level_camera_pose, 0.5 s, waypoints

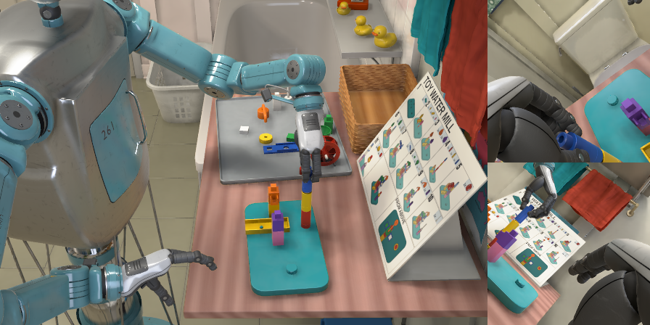R -138 831 755, 64 74 19, 71 -67 21, 96, tips 15 -12 123, 21 106 124, 4 106 125. L 109 758 992, 0 100 -3, -14 3 99, 13, tips 16 -34 124, 22 -62 125, 4 -62 125. Base. Camera 930, -2 59 81, 100 4 0
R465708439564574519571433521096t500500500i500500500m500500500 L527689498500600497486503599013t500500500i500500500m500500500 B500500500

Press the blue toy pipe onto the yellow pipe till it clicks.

L527691498500600498486502599000t501494498i500504499m500502499
